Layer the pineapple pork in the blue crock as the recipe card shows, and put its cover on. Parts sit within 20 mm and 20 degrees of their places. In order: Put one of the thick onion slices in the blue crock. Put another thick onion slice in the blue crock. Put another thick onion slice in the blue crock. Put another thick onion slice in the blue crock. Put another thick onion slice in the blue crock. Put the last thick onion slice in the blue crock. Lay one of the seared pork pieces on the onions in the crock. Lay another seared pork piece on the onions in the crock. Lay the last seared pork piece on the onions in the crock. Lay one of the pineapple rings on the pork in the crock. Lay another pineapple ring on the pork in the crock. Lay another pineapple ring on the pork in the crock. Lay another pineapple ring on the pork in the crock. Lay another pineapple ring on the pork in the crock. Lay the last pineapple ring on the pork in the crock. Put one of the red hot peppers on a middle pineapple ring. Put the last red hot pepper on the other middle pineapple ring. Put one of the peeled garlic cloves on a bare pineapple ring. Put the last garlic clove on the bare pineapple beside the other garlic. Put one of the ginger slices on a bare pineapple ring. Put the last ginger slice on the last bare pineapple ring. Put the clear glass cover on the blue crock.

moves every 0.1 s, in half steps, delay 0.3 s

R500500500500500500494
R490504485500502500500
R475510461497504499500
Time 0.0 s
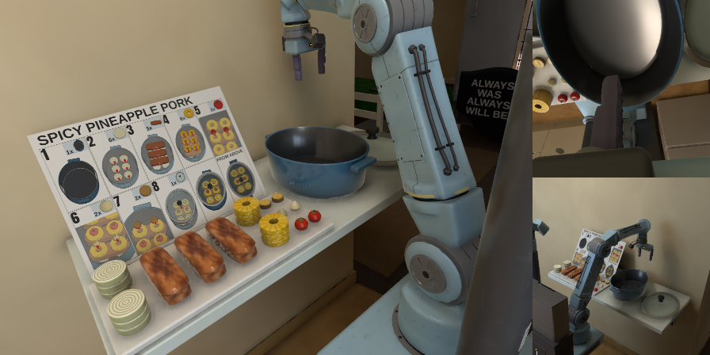C527 R515548468500600501580500560072e545513394

R460514435495508498500
R448520419495510498500
R443520410495512498500
R442520406492514497500
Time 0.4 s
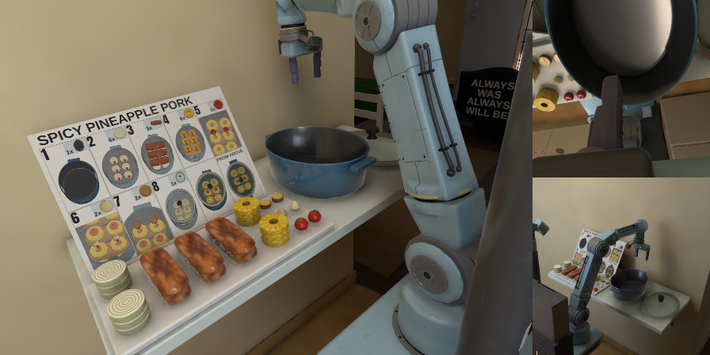C527 R511549463500600499581500559066e545512391

R443522410490514498500
R442522408490514498500
R442522408491516495500
R440522407489516496500
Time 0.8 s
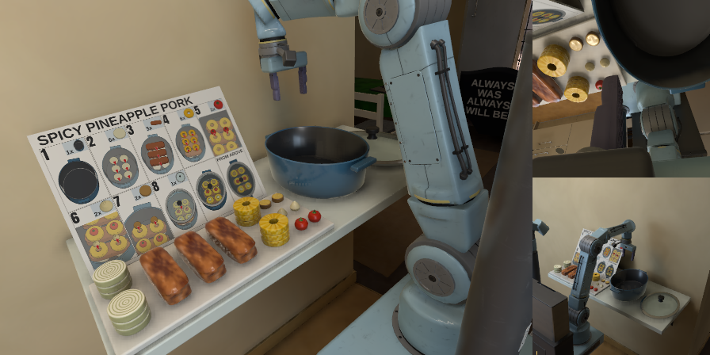C527 R498554443501600494586502550066e545509382

R443522410490516498500
R443520410490516498500
R442520406489518496500
R441522409489518496500
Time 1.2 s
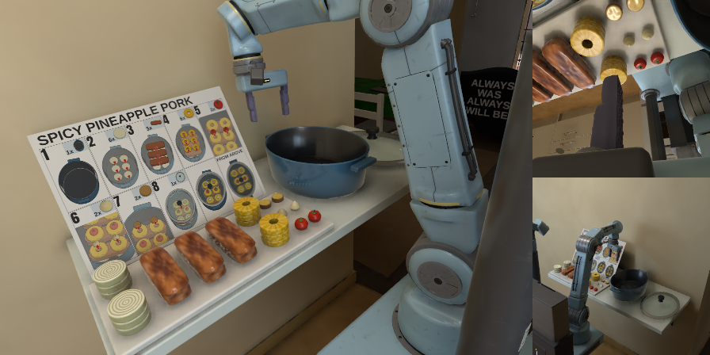C527 R485559424502599487592503539066e544508376

R441522411490516498500
R441522409490518498500
R442522406490518498500
R443520410490516498500
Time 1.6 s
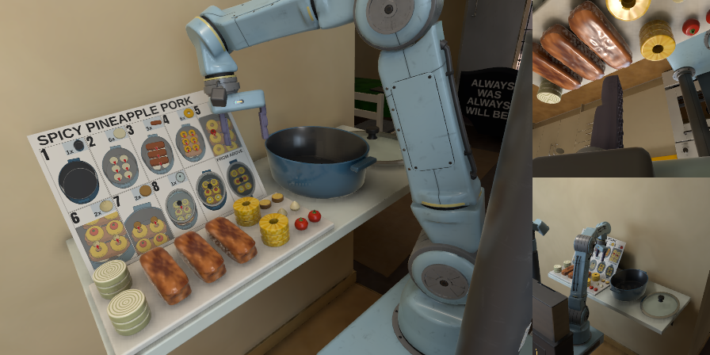C527 R471563404502598479596504527066e541508373

R443520410489516496500
R441522409489518496500
R441522409490516498500
R441520411491516500500
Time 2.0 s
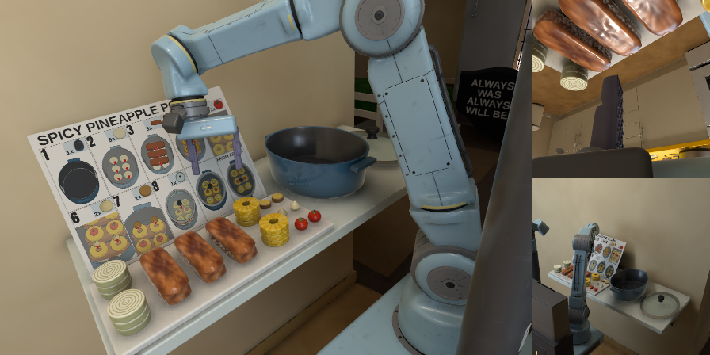C527 R458568384500596472599503513066e535510371

R441520411491516500500
R441522409490514498500
R441522409492514497500
R439522410493512499500
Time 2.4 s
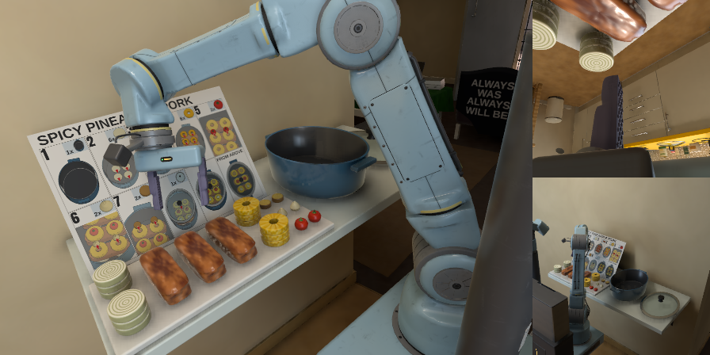C527 R444573364498594465600502500066e526513369

R445520418494510501500
R455516435496508500500
R471508458496506502500
R488504484498502501500
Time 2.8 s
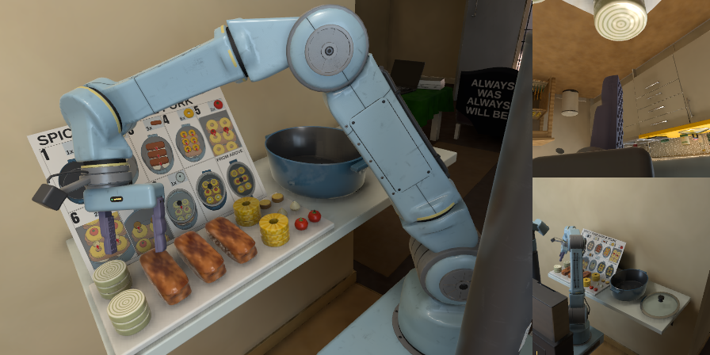C527 R430578344496591460600500491066e514518365

hold
hold
R499504503
R496528511
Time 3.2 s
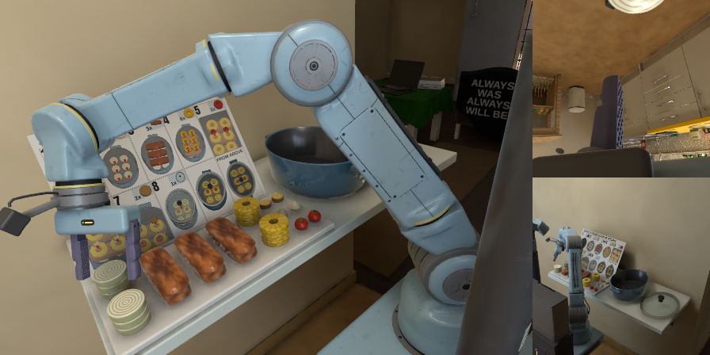C527 R425579337495591458599500487066e509521362

R493556519
R494570520
R495568518
R498556510
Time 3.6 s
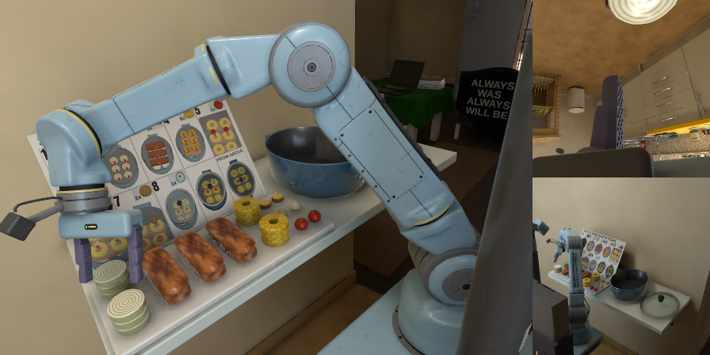C527 R425584338495591458599500487066e508521362

R499538503
R502516499
hold
R500500500
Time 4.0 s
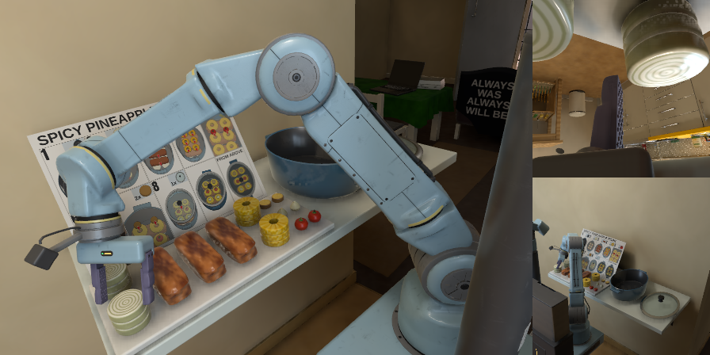C527 R424597341495591458599500487066e504524364

hold
R500500500500500500483
hold
hold
hold
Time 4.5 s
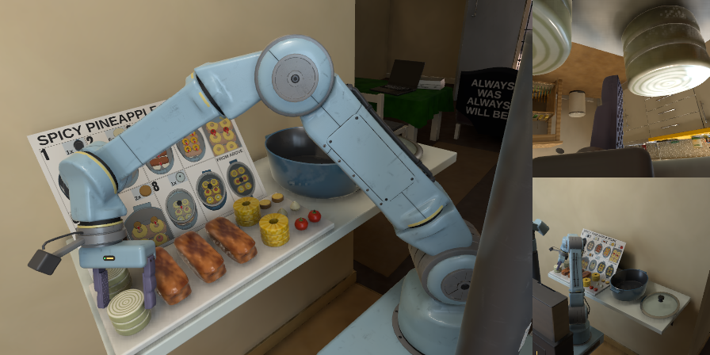C527 R424598341495591458599500487066e504525364

hold
hold
R500496500
R504480505
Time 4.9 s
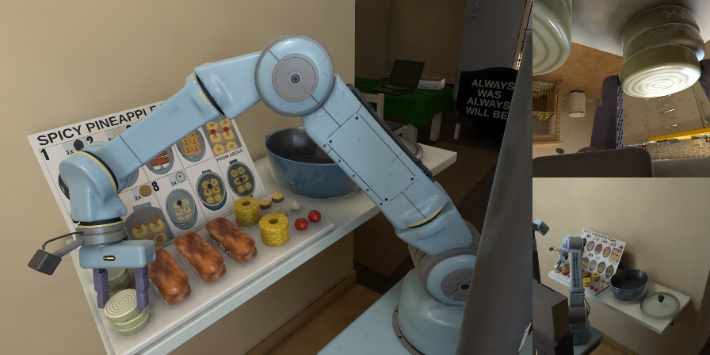C527 R424598341495591458599500487053e504525364

R513466514
R534462539
R558468565
R573474578
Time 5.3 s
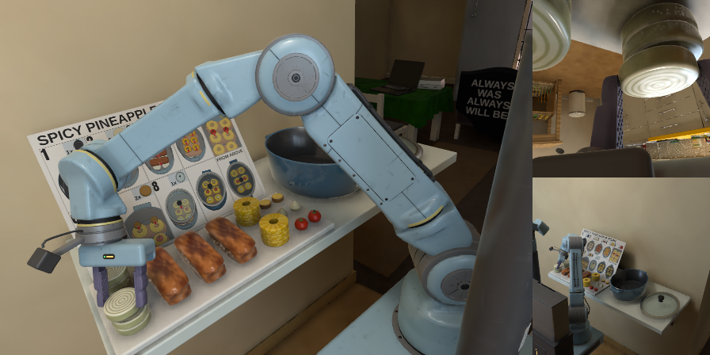C527 R425597341495591458599500487052e504524364

R575482577
R573484578
R575484582
R577484581
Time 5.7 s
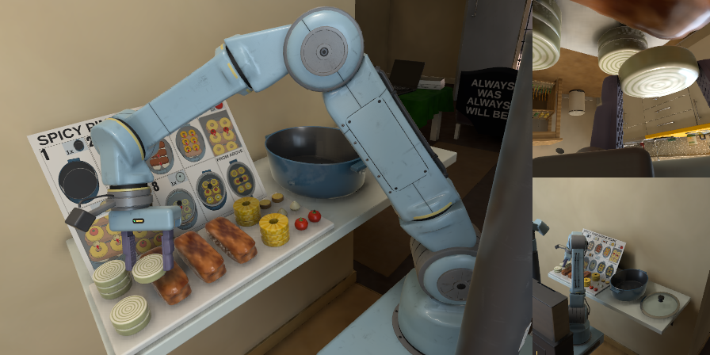C527 R436590353494591458599500487052e516517368

R574484580
R575484582
R576484583
R574484580
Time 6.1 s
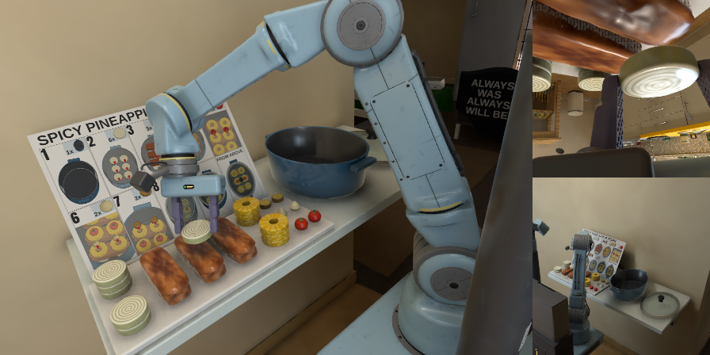C527 R453586370494591458599501487052e529512371

R577484581
R577484583
R576486583
R572490581
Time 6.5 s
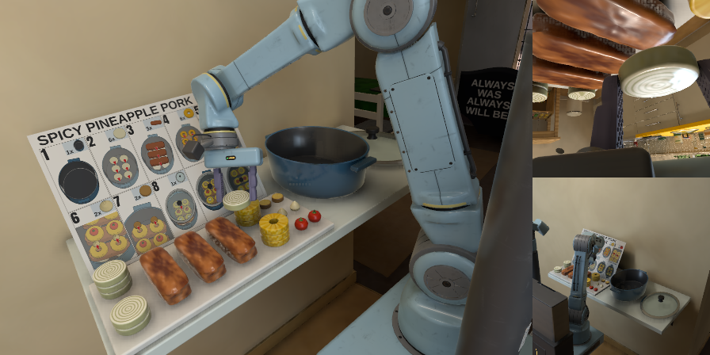C527 R470583387494591458599500487052e540508372

R575492582
R575494582500500500500
R575498582
R575500582
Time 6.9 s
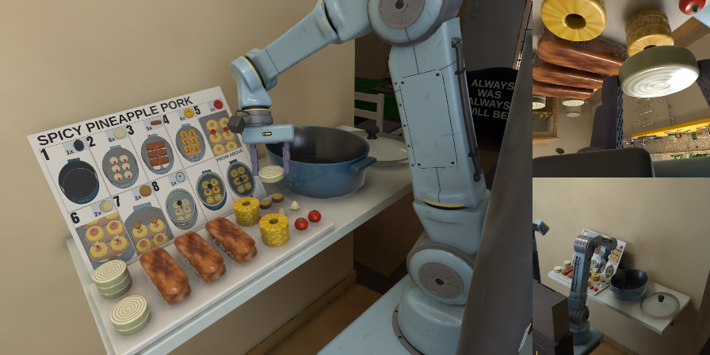C527 R487579404494591458599500487052e547507373

R571500579
R562500570
R550500554
R527500529
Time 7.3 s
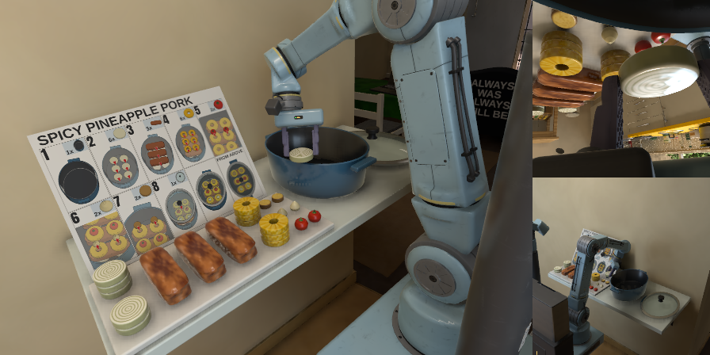C527 R504579422494591458599500487052e549508378

hold
hold
hold
R500500500
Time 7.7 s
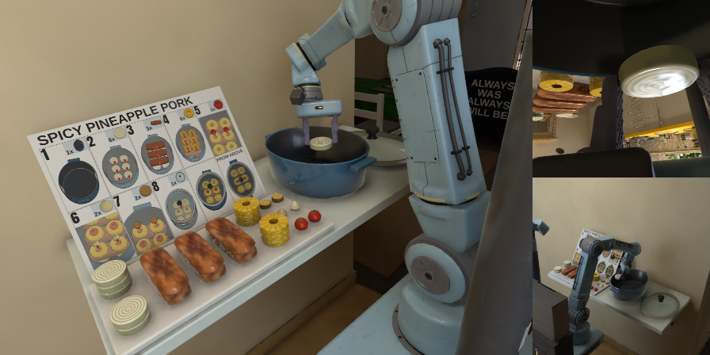C527 R515579433494591458599500487052e549509383

R503516501
R505544502
R505570502
R504586503
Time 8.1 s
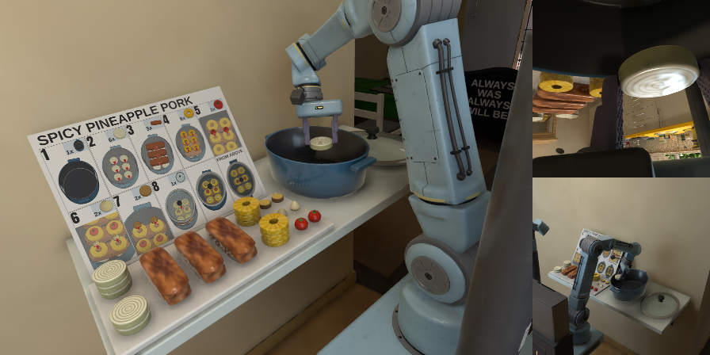C527 R515579433495591458599500487052e549509383

R503586501
R500576500
R500558500
R500540500
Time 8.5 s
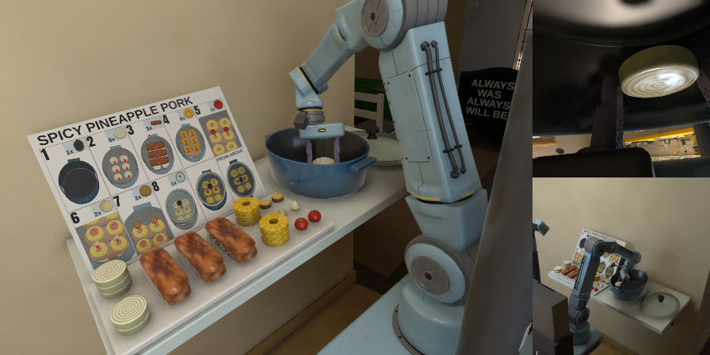C527 R516595433495591458599500488052e547510387

R502522499
R500508500
hold
hold
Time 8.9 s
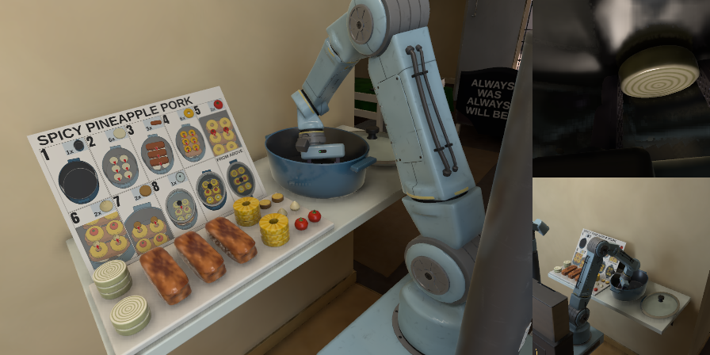C527 R516607433495591458599500487052e543513392

R500500500500500500512
hold
hold
hold
R498486501
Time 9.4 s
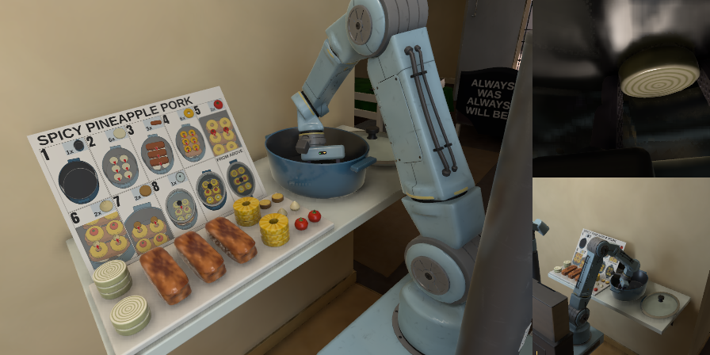C527 R516607433495591458599500487056e543513393

R496460500
R494432496500494500500
R492406493500484500500
R486398480500476500500
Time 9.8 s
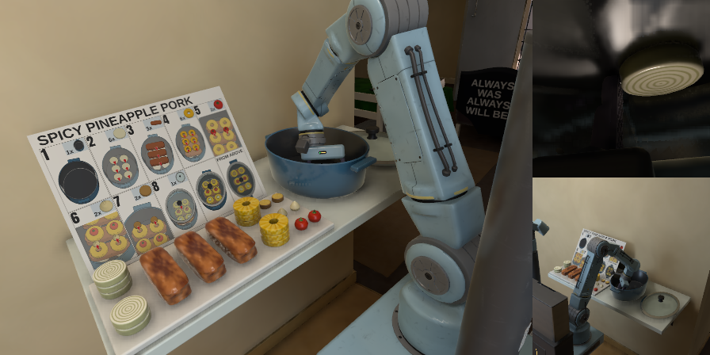C527 R516606434495591458599500487064e543513392

R472406460498472501500
R456428441498468501500
R444454425500466500500
R437476415500464500500
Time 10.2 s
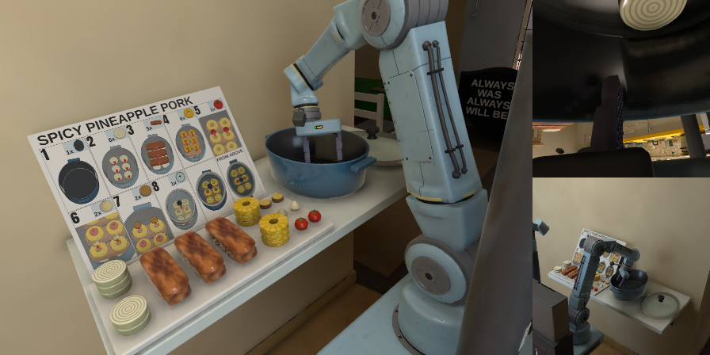C527 R514587432499591458600500498064e547510385

R436492413498464501500
R437500415498462501500
R438506417500462500500
R437510419500462500500
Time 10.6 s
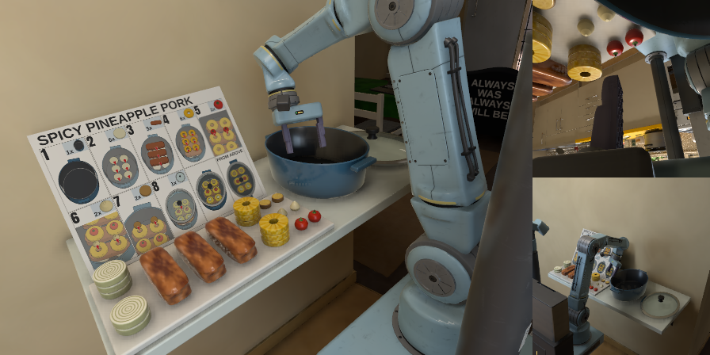C527 R502576416510591459597500523064e547508377

R440510420500462500500
R440510420500462500500
R440510422498464501500
R440510420498462501500
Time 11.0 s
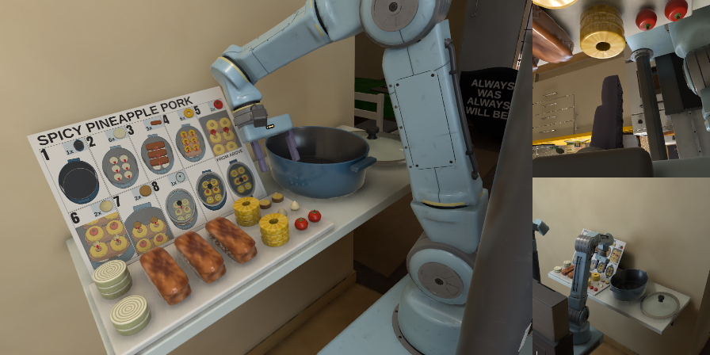C527 R488577399521591464587500550064e543508374

R440510420500462500500
R438510421500462500500
R434512418498462501500
R436512418498464501500
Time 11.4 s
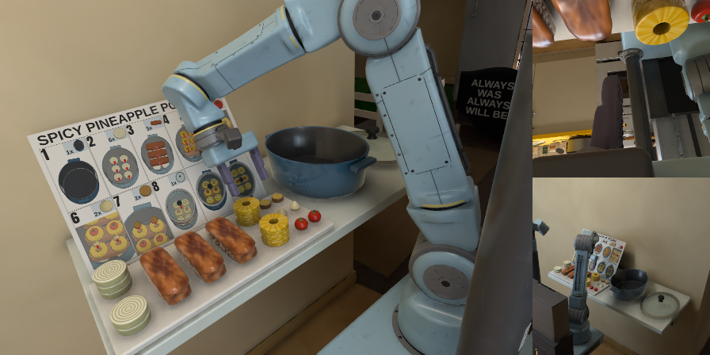C527 R474579382531591471569500572064e533511374

R435512416501464502500
R432512415500464500500
R433510417500466500500
R432512415498468501500
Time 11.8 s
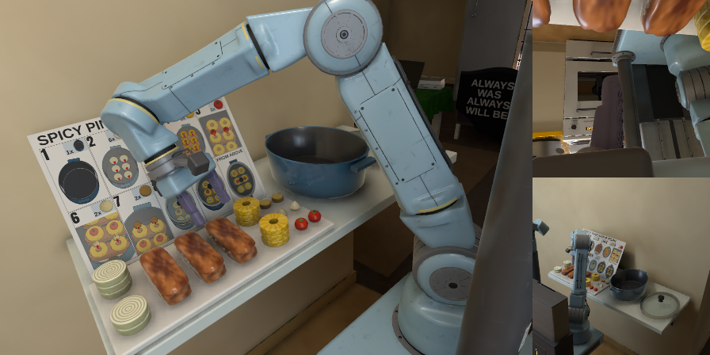C527 R459581364538590480546500589064e519516372

R434512414498470501500
R439510423500474500500
R446508433500478500500
R463506456498486501500
